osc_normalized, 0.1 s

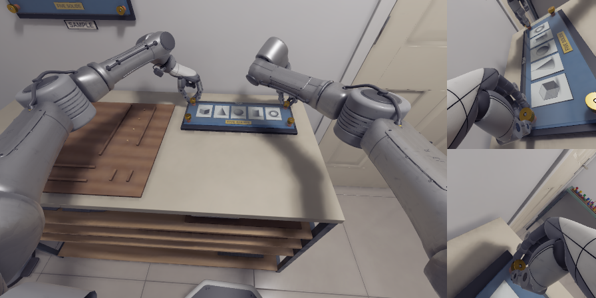R 824 -171 49, 0 -1 -100, 35 -94 1, 16, tips 16 36 133, 25 67 135, 7 69 135, -12 47 60. L 809 216 46, 0 0 -100, -42 91 0, 13, tips 16 -37 133, 26 -70 136, 6 -62 134, -11 -47 60. Base. Camera 137 10 507, 66 7 -75, 11 -99 0

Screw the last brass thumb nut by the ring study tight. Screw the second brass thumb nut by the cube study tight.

[0.000, 0.000, 0.000, 0.000, 0.000, 0.000, 0.98, 0.000, 0.000, 0.000, 0.000, 0.000, 0.000, 0.000, 0.000, 0.000, 0.000, 0.000, 0.000, 0.000, 0.000, 0.000, -0.004, -0.001, -0.002, 1.00, 0.000, 0.000, 0.000, 0.000, 0.007, -0.005, -0.001, -0.007, 0.002, 0.000, 0.000, 0.000, 0.000, 0.000, 0.000]
